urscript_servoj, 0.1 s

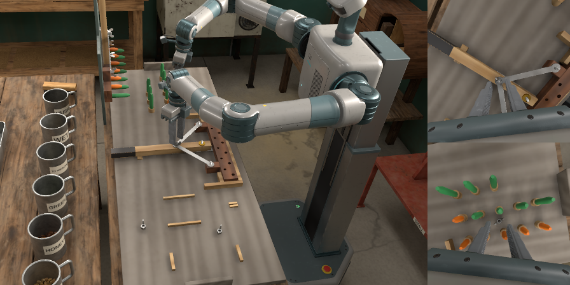R joints 87 63 -91 113 -100 84 -109, 573 -382 90, 13 -5 -99, -35 -94 0, 42. L joints 92 14 -98 87 -88 82 -155, 627 -4 87, 0 0 -100, -75 -67 0, 34. Torso joints 745. Base. Camera 861 1321 1204, -21 -74 -64, -97 21 8
servoj([1.5224, 1.0978, -1.5960, 1.9740, -1.7539, 1.4673, -1.8937]) # right
rq_move(171) # right
servoj([1.6114, 0.2365, -1.7180, 1.5208, -1.5281, 1.4325, -2.7050]) # left
rq_move(187) # left
set_torso([0.745])
set_base([0.000, 0.000, 0.0000])

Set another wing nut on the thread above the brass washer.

servoj([1.5228, 1.0965, -1.5960, 1.9737, -1.7539, 1.4682, -1.8927]) # right
servoj([1.6550, 0.2863, -1.6970, 1.5191, -1.4869, 1.4710, -2.5769]) # left
set_base([0.000, 0.000, -0.0003])
